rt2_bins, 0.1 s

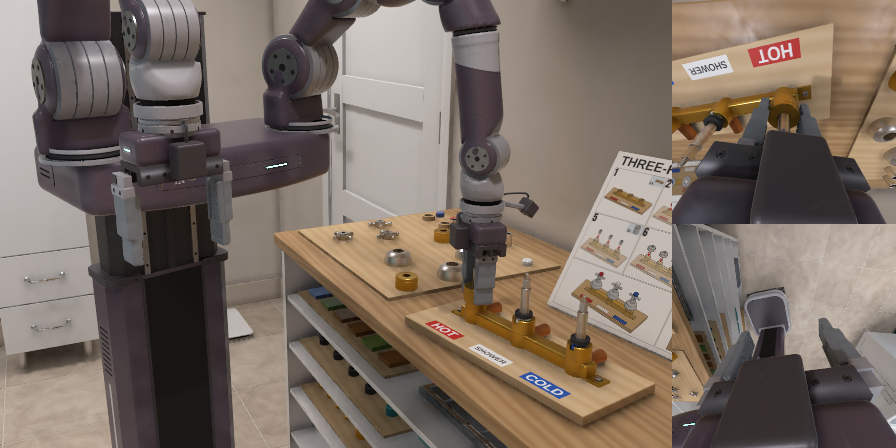R 358 -206 260, 0 0 -100, 0 -100 0, 94. L 374 302 70, 0 0 -100, -87 49 0, 41. Base. Camera 1013 -526 491, -74 61 -29, 64 77 -1

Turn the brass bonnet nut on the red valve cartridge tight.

0 128 128 128 128 128 128 0 128 128 128 128 128 128 171 128 128 128
